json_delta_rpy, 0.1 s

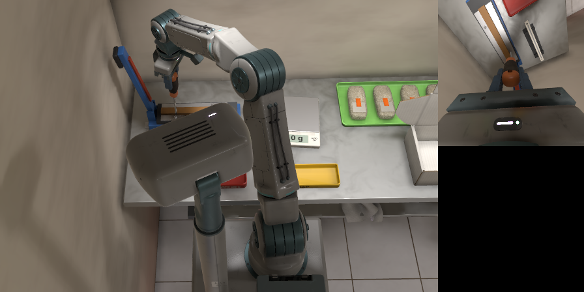R 552 284 1110, 2 6 -100, -93 37 0, 31. Base. Camera -448 110 2315, 54 2 -84, 0 -100 -3

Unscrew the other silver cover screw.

{"arm": {"position": {"x": 0.1, "y": -0.5, "z": 0.1}, "rotation": {"roll": 0.1, "pitch": 0.5, "yaw": -11.9}, "grip": 0.20}}
